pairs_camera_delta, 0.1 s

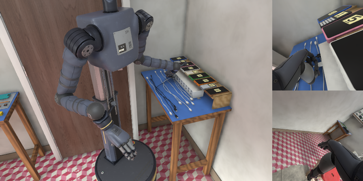R -57 262 820, 5 84 54, 87 22 -43, 96, tips 15 -12 123, 21 106 124, 4 106 125, -13 107 122, -28 104 102. L 324 -104 1634, 22 74 64, 42 52 -74, 0, tips 15 -44 105, 19 -50 107, 7 -45 63, -10 -43 56, -22 -42 51. Base. Camera 830, -5 -84 -54

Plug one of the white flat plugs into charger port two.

R: position x=+3 y=-1 z=+1 rotation rx=-0.1 ry=-0.1 rz=+0.2 thumb thumb_x=+0 thumb_y=+0 thumb_z=+0 index index_x=+0 index_y=+0 index_z=+0 middle middle_x=+0 middle_y=+0 middle_z=+0 ring ring_x=+0 ring_y=+0 ring_z=+0 little little_x=+0 little_y=+0 little_z=+0 | L: position x=-3 y=+1 z=-2 rotation rx=+0.0 ry=+0.9 rz=+0.3 grip=+1 thumb thumb_x=+5 thumb_y=-11 thumb_z=-9 index index_x=+3 index_y=+11 index_z=-10 middle middle_x=+0 middle_y=+0 middle_z=+3 ring ring_x=+0 ring_y=+1 ring_z=+5 little little_x=+0 little_y=+1 little_z=+2 | base forward=+0 left=+0 turn_left=+0.0
